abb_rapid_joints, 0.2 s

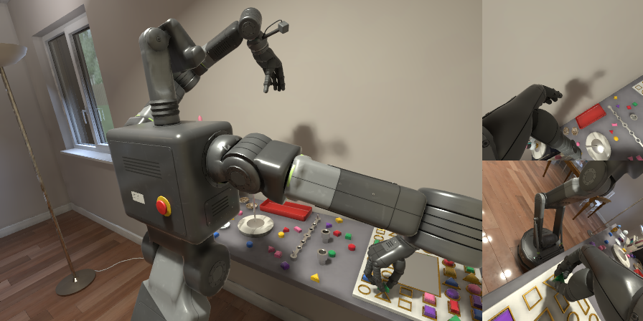R joints 17 78 -42 86 113 -84 -125, 257 -460 57, 1 0 -100, -50 87 0, 8, tips 14 34 124, 25 55 126, 6 58 125, -10 43 56, -22 41 51. L joints 128 4 -77 76 88 -103 72, 419 -66 591, 0 0 -100, -100 0 0, 96, tips 15 12 123, 21 -106 124, 4 -106 125, -13 -107 122, -28 -104 102. Torso joints 377. Base. Camera -379 -496 608, 76 58 -29, 58 -81 -9
T_ROB_R: MoveAbsJ [17.1,78.3,-42.3,85.8,112.7,-83.6,-125.0], vmax, fine, tool0;
T_ROB_R: g_MoveTo 7.6;
T_ROB_R: Set_thumb [14.1,34.0,124.2];
T_ROB_R: Set_index [24.6,54.7,125.7];
T_ROB_R: Set_middle [5.7,58.4,124.5];
T_ROB_R: Set_ring [-9.9,42.7,56.0];
T_ROB_R: Set_little [-21.6,41.5,51.0];
T_ROB_L: MoveAbsJ [128.2,3.9,-76.6,75.6,87.7,-103.3,71.6], vmax, fine, tool0;
T_ROB_L: g_MoveTo 96.0;
T_ROB_L: Set_thumb [15.1,12.0,123.1];
T_ROB_L: Set_index [21.1,-105.7,124.2];
T_ROB_L: Set_middle [4.0,-106.2,125.3];
T_ROB_L: Set_ring [-12.5,-106.9,121.6];
T_ROB_L: Set_little [-28.1,-104.4,102.2];
Set_torso [377.0];
Set_base [0.0,0.0,0.0];

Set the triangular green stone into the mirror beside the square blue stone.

T_ROB_R: MoveAbsJ [17.2,78.0,-42.5,85.6,112.1,-83.6,-125.0], vmax, fine, tool0;
T_ROB_R: g_MoveTo 0.0;
T_ROB_R: Set_thumb [15.9,43.3,121.9];
T_ROB_R: Set_index [22.4,47.4,123.2];
T_ROB_R: Set_middle [5.7,54.0,123.2];
T_ROB_R: Set_ring [-10.3,42.4,56.1];
T_ROB_R: Set_little [-21.2,41.5,50.9];
T_ROB_L: MoveAbsJ [128.2,4.0,-76.6,75.6,87.7,-103.3,71.6], vmax, fine, tool0;
Set_base [0.0,-0.1,0.0];
